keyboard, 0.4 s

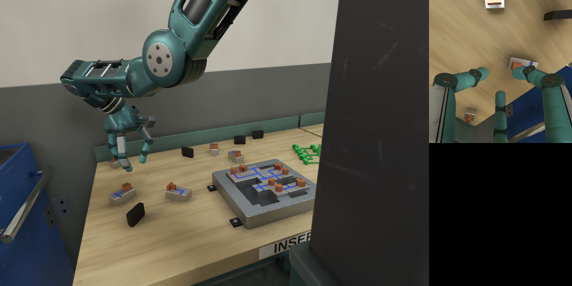R -243 274 602, 2 100 0, -81 1 -59, 43, tips 0 -30 152, 26 15 152, -25 15 152. Base. Camera 366, -2 36 93, 100 5 0

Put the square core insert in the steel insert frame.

> a18 f6 s35 q15 j1
